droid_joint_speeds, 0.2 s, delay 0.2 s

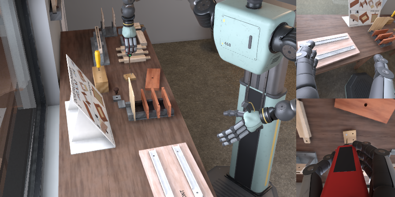R joints 58 120 -81 97 -68 12 6, 177 -710 182, 1 -1 -100, 42 91 -1, 36, tips 0 -25 144, 23 24 147, 0 29 146, -23 28 147. L joints -16 47 23 138 -67 3 157, 418 184 251, 46 -75 -48, -81 -57 12, 126, tips 0 76 145, 23 -74 147, 0 -74 147, -23 -74 147. Torso joints 786. Base. Camera 1460 939 1204, -55 -63 -55, -75 66 -2

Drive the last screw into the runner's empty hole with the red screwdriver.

[0.01, 0.02, 0.00, 0.05, 0.00, -0.01, 0.03, 0.83, 0.000, 0.000, 0.000, 0.000, 0.000, 0.000, 0.000, 0.000, 0.000, 0.000, 0.000, 0.000, 0.00, 0.00, 0.00, 0.00, 0.00, 0.00, 0.00, 0.00, 0.000, 0.000, 0.000, 0.000, 0.000, 0.000, 0.000, 0.000, 0.000, 0.000, 0.000, 0.000, 0.000, 0.000, 0.000, 0.00]
